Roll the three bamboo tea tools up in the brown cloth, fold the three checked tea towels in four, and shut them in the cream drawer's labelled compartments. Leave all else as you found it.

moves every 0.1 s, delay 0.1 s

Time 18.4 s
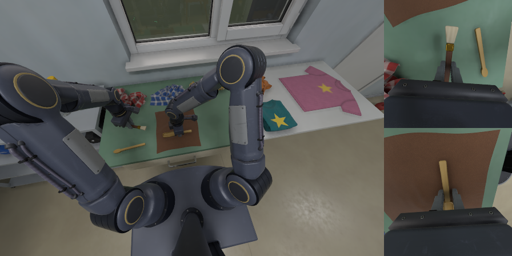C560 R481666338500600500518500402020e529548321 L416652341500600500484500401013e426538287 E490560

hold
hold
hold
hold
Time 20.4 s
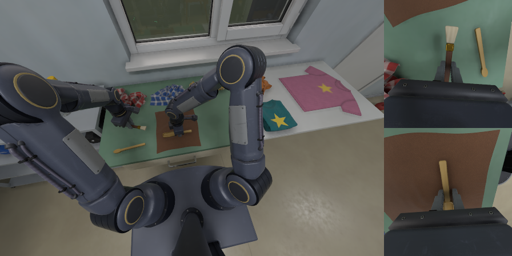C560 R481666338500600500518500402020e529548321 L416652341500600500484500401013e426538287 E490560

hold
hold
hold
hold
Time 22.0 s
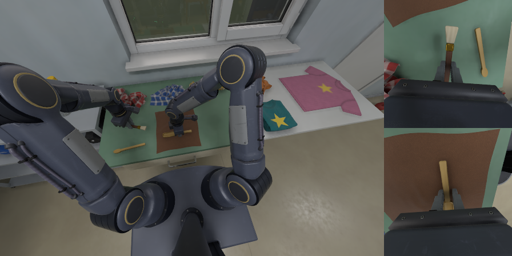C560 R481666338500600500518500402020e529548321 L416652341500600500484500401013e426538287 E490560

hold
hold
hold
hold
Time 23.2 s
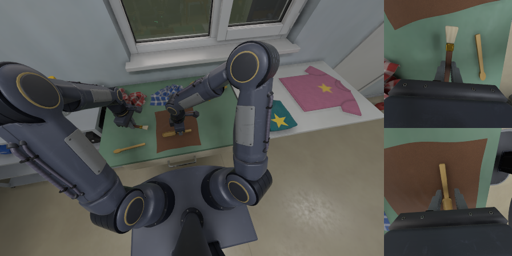C560 R483659338500600500518500402030e534545318 L419652341500600500489500401013e428538287 E490560

R518489499500500500503 L515500499500496500500
R527491498 L520500499500496500500
R536491497500500500505 L525500499501496500500
R544491497 L530500500501495500500
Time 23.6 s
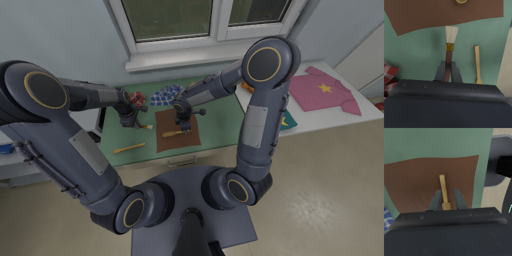C560 R492654338500600500518500402034e541541315 L426652341500600500495500400013e431537287 E490560

R549491496500500500504 L534501500500494500500
R552492495 L536501500500495500500
R554492494500500500504 L538501499500495500500
R552493494 L538502499500495500500
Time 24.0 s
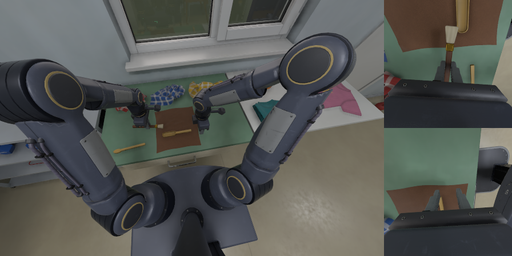C560 R513651336500600500518500402043e557536306 L440653342500600500503500400013e438536288 E490560

R551493495500500500503 L540503499500495500500
R545494496 L539502500500495499500
R539495496500500499504 L538502500500495499500
R529496496 L535503499500495500500
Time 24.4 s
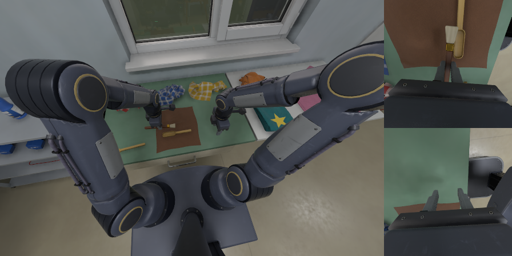C560 R534648335499600500518500402050e568533294 L457654342500600500511500401013e448537290 E490560

R520497497 L531503500501496500500e517504503
R510498498 L528503500501497499500
R502499499 L523503500500498499500
L518503500500498500500
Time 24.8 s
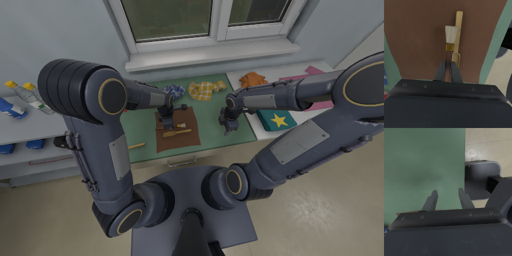C560 R542647334500600500518500402050e571533288 L471656342500600500517500401013e456538291 E490560

L513504500
L508504500
L505506500
L503508500
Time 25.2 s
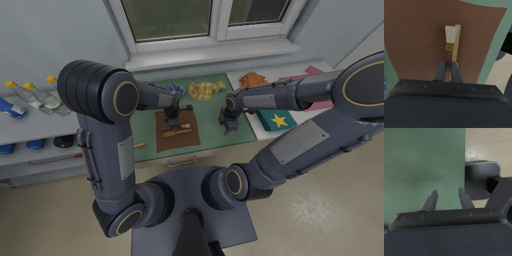C560 R541647334500600500518500402050e571533288 L476658343500600500518500402013e461540293 E490560

L503509500
L502509499
L502509499
L501507499
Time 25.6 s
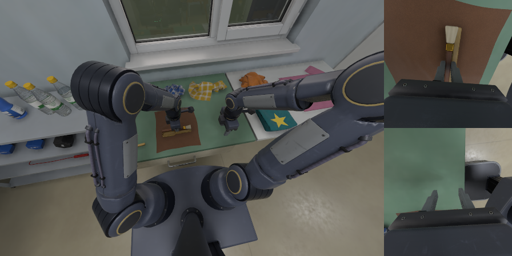C560 R541647334500600500518500402050e571533288 L477662343500600500518500402013e463542295 E490560

L501505500
R500500499
hold
L500504499
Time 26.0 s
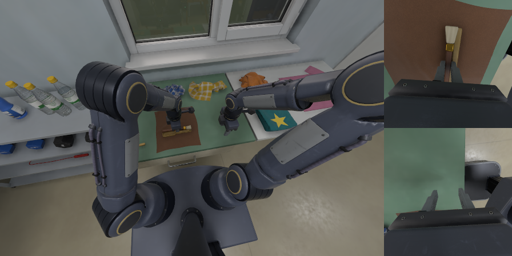C560 R542647334500600500518500402050e571533288 L478663343500600500518500402013e464543296 E490560

hold
hold
hold
R499499499
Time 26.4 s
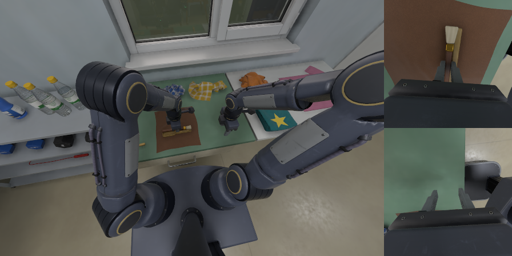C560 R542647334500600500518500402050e571533288 L478663343500600500518500402013e464543297 E490560

hold
R499499499
hold
hold
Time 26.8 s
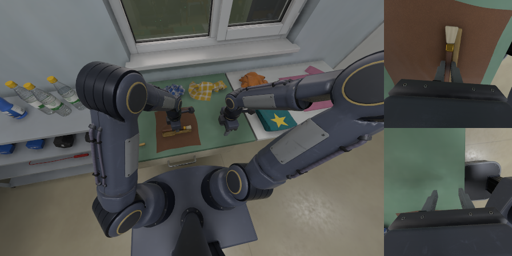C560 R541647334500600500518500402050e571533288 L478663343500600500518500402013e464543297 E490560

L500501499
L500498499
L499498500
hold
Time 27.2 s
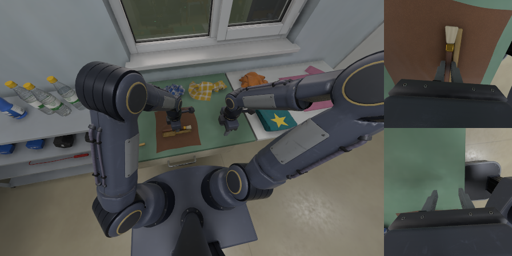C560 R541647334500600500518500402050e571533288 L478663343500600500518500402013e464543296 E490560

R499499499 L498499501
L499499502
L499499501
L499499499500500500510
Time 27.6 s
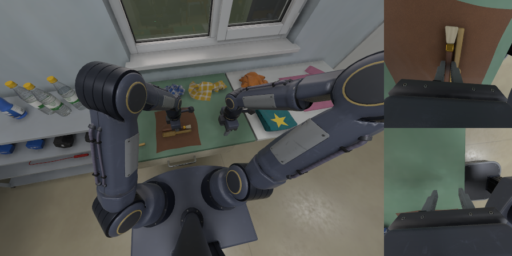C560 R541647334500600500518500402050e571533288 L477663344500600500518500402013e463543296 E490560

hold
L500500499500500500513
hold
hold
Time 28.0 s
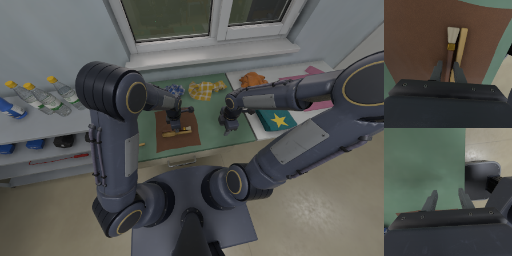C560 R541647334500600500518500402050e571533288 L477663344500600500518500402026e463543296 E490560

hold
L498493499500501500500
L497488499500502500500
L497483498500503500500
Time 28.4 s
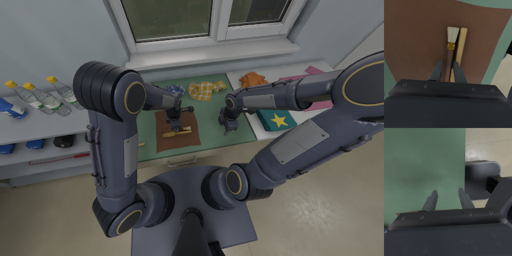C560 R541647334500600500518500402050e571533288 L477661344500600500517500401026e463543296 E490560

L496481498500503500500
L495483497500504500500
L494486497500506500500
L492490496500508500500
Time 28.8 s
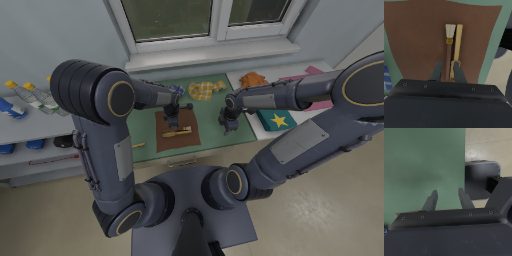C560 R541647334500600500518500402050e571533288 L475654343500600500511500401026e460539292 E490560

L489493496500511500503
L485495494500516500500
L482496492500521500504
L479496490500525500500
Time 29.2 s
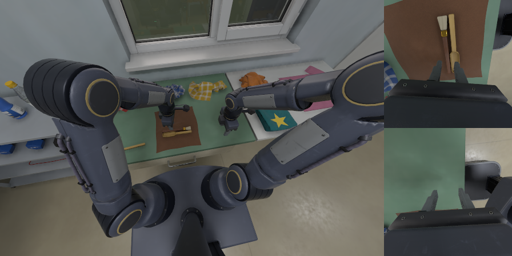C560 R541647334500600500518500402050e571533288 L470651341500600500491500400030e454537289 E490560

L477497489500528500503
L474497489500531500500
L473497488500533500503
L473497488500534500500
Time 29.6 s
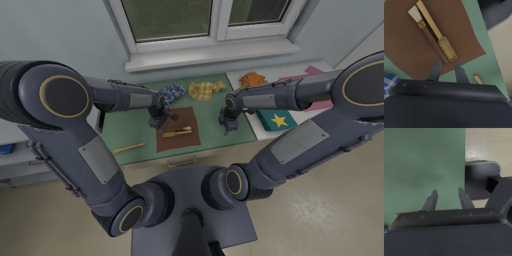C560 R541647334500600500518500402050e571533288 L460650337500600500449500414036e444535286 E490560

L472497487500534500500
L472498487500535500500
L473499488500534500504
L475499489500532501500
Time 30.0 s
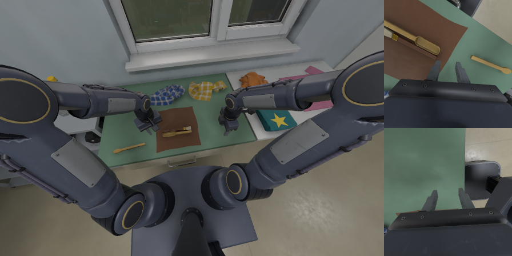C560 R541647334500600500518500402050e571533288 L448649332500600500413501450040e432534281 E490560

L477499489500531501500
L479499489500530500500
L478500489500530500500
L477501488500532500500
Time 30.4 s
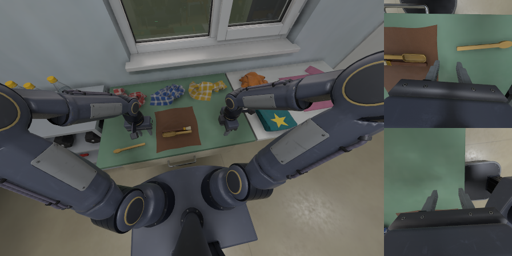C560 R541647334500600500518500402050e571533288 L438649327500600501400500494040e424533276 E490560

L477501488500533500503
L477501489500533500500
L477502489500533501500
L478503488500534501500
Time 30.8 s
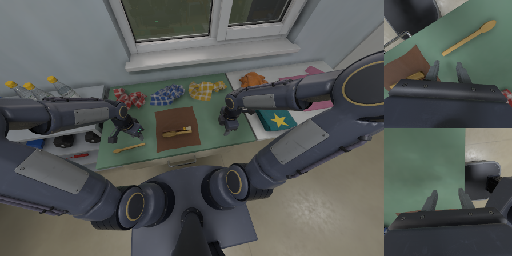C560 R541647334500600500518500402050e571533288 L428650323501600500409500542041e418534270 E490560

L479503489500532500500
L480504490500530500500
L482504491500528500500
L485504492500524501500
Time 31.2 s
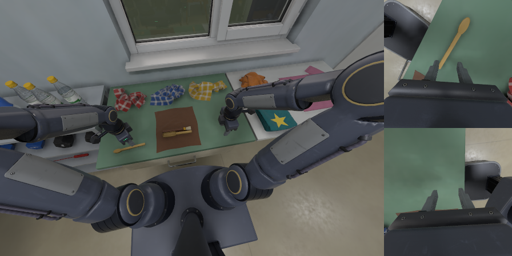C560 R541647334500600500518500402050e572533288 L419652318501600500438500578043e414534266 E490560

L487504493500520501500
L490505494500516500500
L492506496500512500500
L496508498500508500500
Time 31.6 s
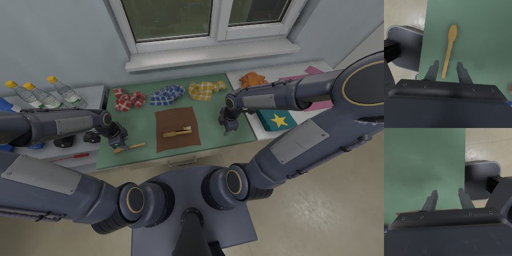C560 R541647334500600500518500402050e572533288 L414654316500600500462500593043e412535265 E490560

L498510499500505500500
L498513498500503500500
L498516499500502500500
L499517499500502500500
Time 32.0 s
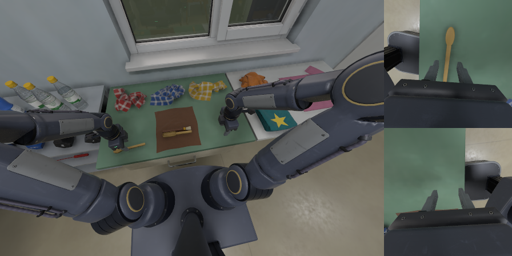C560 R541647334500600500518500402050e572533288 L413659315500600500469500595043e410537268 E490560

L499516499500502500500
L499512499
L500509499501501500500
L500505499
